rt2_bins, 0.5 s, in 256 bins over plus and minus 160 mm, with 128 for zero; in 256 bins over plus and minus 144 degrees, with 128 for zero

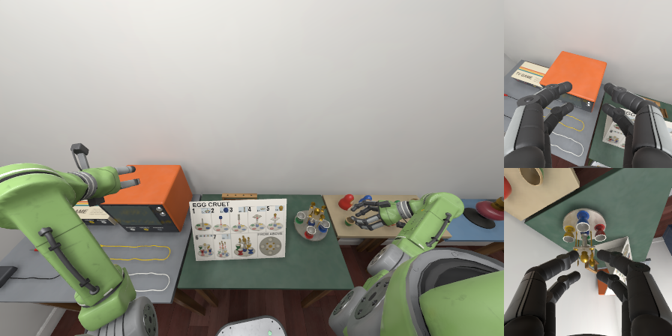R 415 -511 1026, 37 55 -74, -83 56 0, 26, tips 18 -21 147, 18 21 146, -18 21 146, -18 -21 146. L 507 317 1303, 76 12 -64, 15 -99 0, 46, tips 18 31 146, 18 -32 146, -18 -31 147, -18 31 146. Base. Camera 114 -15 1666, 72 -11 -69, -16 -99 0

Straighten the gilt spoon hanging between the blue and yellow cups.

1 128 128 128 128 128 128 202 128 128 128 128 128 128 128 128 128 128 128 128 128 128 128 128 128 128 162 128 128 128 128 128 128 128 128 128 128 128 128 128 128 128
